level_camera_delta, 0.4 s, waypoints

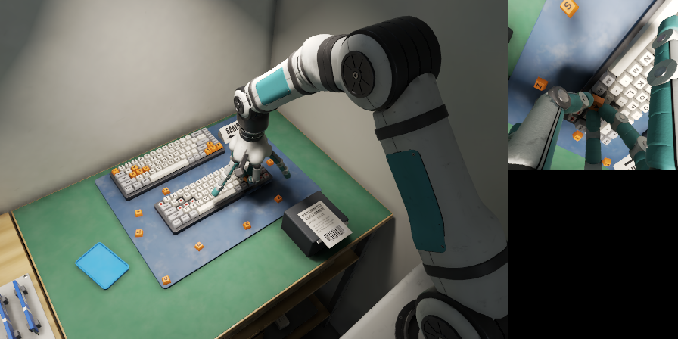R 31 821 691, 0 100 -1, -35 1 94, 10, tips 0 -13 146, 101 -33 139, 8 12 146, -7 10 145, -96 -31 142. Base. Camera 895, 4 75 65, 100 -5 0

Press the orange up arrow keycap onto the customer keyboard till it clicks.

R526517547500519500490t500504498i501499499m497495497r502499499l503501501 B500500500
